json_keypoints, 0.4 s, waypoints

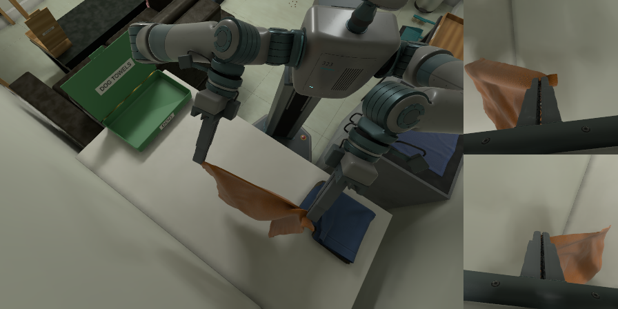R 554 -429 606, 62 -24 -75, -70 27 -66, 3. L 657 -158 606, 62 -24 -75, 70 -27 66, 3. Base. Camera 722 -350 1112, -34 -1 -94, -10 99 3
{"right": {"points": [480.0, -400.5, 695.4, 562.1, -432.5, 613.1, 546.3, -426.3, 598.1]}, "left": {"points": [583.0, -129.9, 696.1, 665.4, -161.6, 614.0, 649.1, -155.3, 598.5]}, "base": [0.0, 0.0, 0.000]}

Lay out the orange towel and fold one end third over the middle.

{"right": {"points": [490.7, -418.2, 712.0, 573.7, -457.4, 634.1, 560.3, -451.2, 619.5]}, "left": {"points": [609.6, -156.6, 712.8, 692.4, -195.4, 634.4, 679.5, -189.4, 620.4]}}
